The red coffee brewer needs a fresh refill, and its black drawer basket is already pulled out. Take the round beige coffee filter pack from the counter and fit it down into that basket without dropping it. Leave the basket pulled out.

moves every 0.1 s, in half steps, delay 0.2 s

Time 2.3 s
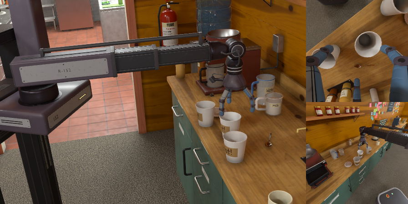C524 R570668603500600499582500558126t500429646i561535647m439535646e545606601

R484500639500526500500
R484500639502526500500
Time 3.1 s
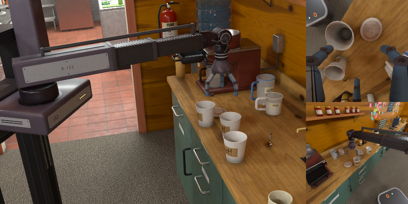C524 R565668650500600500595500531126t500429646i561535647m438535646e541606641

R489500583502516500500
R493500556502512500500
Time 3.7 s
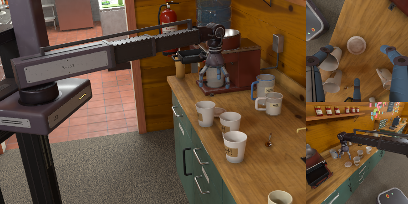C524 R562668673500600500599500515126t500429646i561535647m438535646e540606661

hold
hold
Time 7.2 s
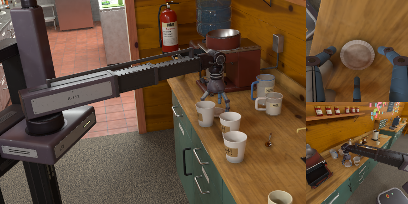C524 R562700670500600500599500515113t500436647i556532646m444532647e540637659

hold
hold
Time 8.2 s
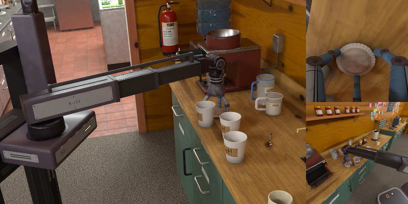C524 R562704670500600500599500515089t500448647i545526646m454527647e540642659

Rt500498500i497498500m503498500
Rt500501499i493496499m508496499
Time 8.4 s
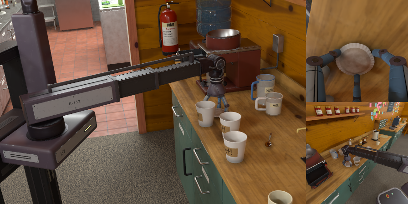C524 R562704670500600500599500515085t500449647i543525647m457525647e540642659

Ri493496499
Rm507496499
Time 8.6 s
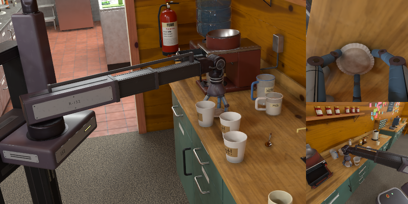C524 R562704670500600500599500515082t500451647i542524647m458524647e540642659

Rt500503500i494497500m506497499
Rt500503500
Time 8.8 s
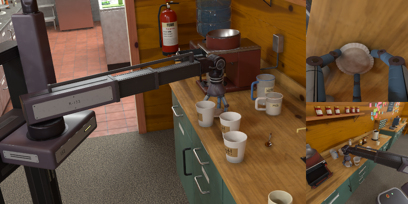C524 R562704670500600500599500515078t500450646i540522646m461522647e540642659

Ri494498500
Rt500503500m505497500
Rt500503500
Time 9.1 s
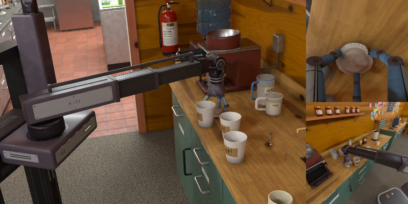C524 R562704670500600500599500515074t500451646i538521646m462521646e540642659

R500498500i495498500m506497500
R500494500t500503500
R500484500m505498499e502484500
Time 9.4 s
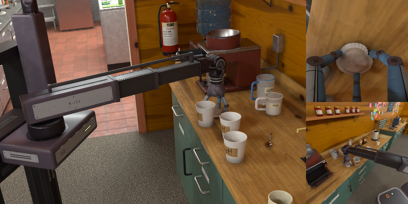C524 R562704670500600500599500515073t500452646i537521646m463521646e540642659

R500472500t500502500e502472500
R500458500i496499499m504499499e502460500
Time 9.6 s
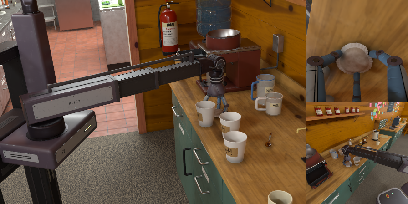C524 R562704670500600500599500515072t500452646i537521647m463520647e540642659

R500448500m503499500e502450500
R500438500e502444500
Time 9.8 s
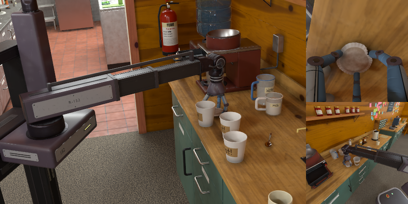C524 R562702670500600500599500515071t500453647i537520647m464520647e540640659

R500428500t500501500i499499500e502442500
R500428500e500442500
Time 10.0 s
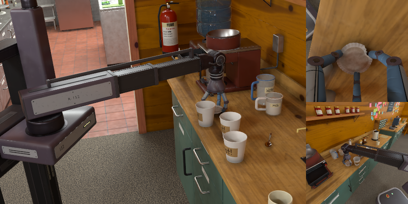C524 R562698670500600500599500515069t500453647i535520646m465520646e540636659

R500426500m502500500e500442500
R500428500e500442500
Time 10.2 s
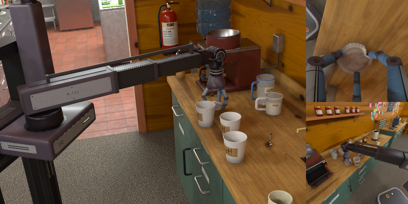C524 R562693670500600500599500515069t500453647i535520646m465520647e540631659

R500428500i498500500e500442500
R500430500e500442500
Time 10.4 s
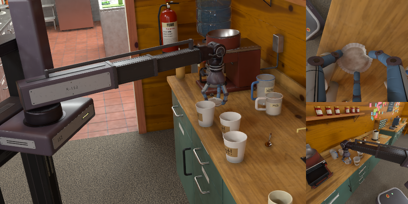C524 R563688670500600500599500515069t500453647i536520647m465520647e540626659

R500430500m501499500e500442500
R500426498e500442500
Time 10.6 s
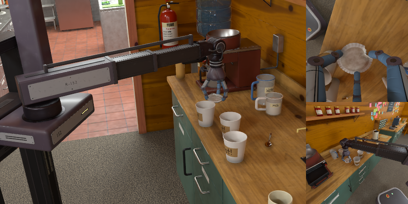C524 R563683670500600500599500515070t500453647i536520647m465520647e540621659

R500426498e500442500
R500428498e500442500
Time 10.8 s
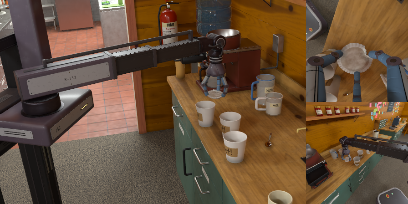C524 R563679670500600500599500515070t500453647i536520647m465521647e540616659

R500428500e502442500
R500430500e502442502
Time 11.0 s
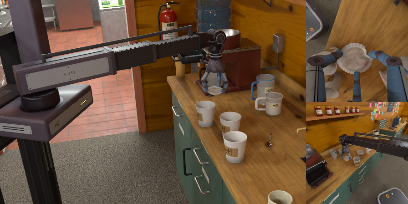C524 R563673670500600500599500515070t500453647i536520647m464520647e540611659

R500428500e502442502
R500428500e500442502
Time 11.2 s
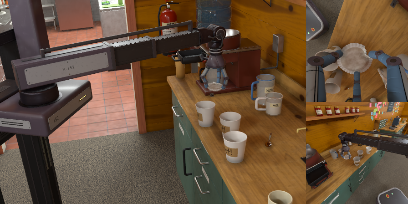C524 R563668670500600500599500515070t500453647i536520647m464520647e540606659

R500428500e500442500
R500428500e500442500
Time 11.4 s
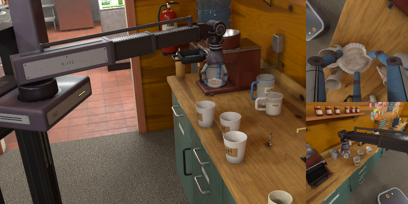C524 R563663670500600500599500515070t500453647i536520647m464520647e540601659

R500428500e500442500
R500428500e500442500
